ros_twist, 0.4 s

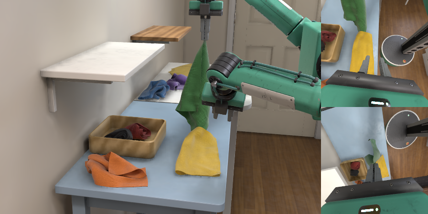R 500 52 1152, 0 1 -100, -100 3 0, 2. L 411 345 967, 1 -64 -77, -99 8 -9, 30. Base. Camera 376 1408 1328, 19 -93 -31, -98 -21 1

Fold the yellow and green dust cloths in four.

right_twist: {linear: {x: -0.009, y: 0.053, z: 0.049}, angular: {x: 0.01, y: 0.01, z: 0.06}}
right_gripper: {position: 0.001}
left_twist: {linear: {x: 0.000, y: 0.001, z: 0.000}, angular: {x: 0.00, y: 0.00, z: 0.00}}
left_gripper: {position: 0.030}
cmd_vel: {linear: {x: 0.000, y: 0.000}, angular: {z: 0.000}}
